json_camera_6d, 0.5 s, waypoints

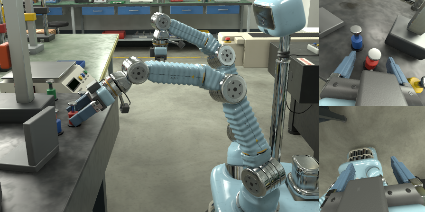R 8 -135 1657, 1 95 33, 3 -33 94, 94. L -250 27 1129, -80 59 -7, -31 -31 90, 80. Camera 423, -1 -95 -33
{"right": {"position": [0.008, -0.135, 1.657], "rotation": [-0.999, 0.002, 0.034, 0.032, -0.327, 0.945], "gripper": 0.094}, "left": {"position": [-0.250, 0.027, 1.129], "rotation": [-0.511, -0.741, -0.435, -0.313, -0.312, 0.897], "gripper": 0.080}}

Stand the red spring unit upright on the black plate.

{"right": {"position": [0.008, -0.135, 1.657], "rotation": [-0.999, 0.001, 0.034, 0.032, -0.327, 0.945], "gripper": 0.094}, "left": {"position": [-0.251, 0.027, 1.130], "rotation": [-0.509, -0.743, -0.434, -0.311, -0.312, 0.898], "gripper": 0.040}}
